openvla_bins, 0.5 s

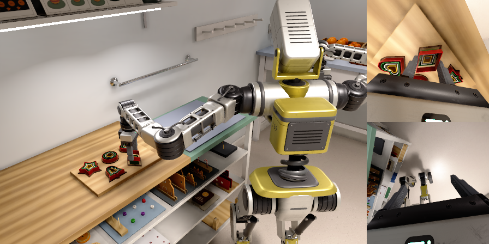R 607 -139 1348, 3 88 46, 100 -4 1, 110. L -209 132 1188, 2 88 47, -14 47 -87, 47. Base. Camera 722, -3 -88 -47

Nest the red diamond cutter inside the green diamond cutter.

128 128 128 128 128 128 255 128 142 135 128 128 128 96 128 128 128
